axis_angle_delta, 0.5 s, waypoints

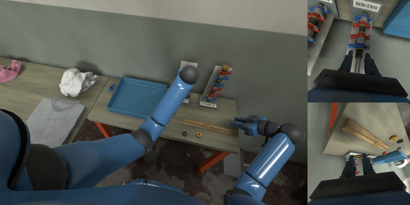R 529 -304 95, 47 53 -71, -75 66 0, 24. L 685 -22 199, 71 0 -71, 1 100 0, 36. Base. Camera 101 16 756, 56 13 -82, 23 -97 0

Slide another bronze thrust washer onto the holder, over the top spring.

right position: 5.2 8.9 9.1; rotation: 0.02 0.00 -1.00 15.9; gripper: 1.4
left position: -5.5 5.4 -0.6; rotation: -0.05 0.51 0.86 10.1; gripper: 7.6
base: 0.0 0.0 0.0
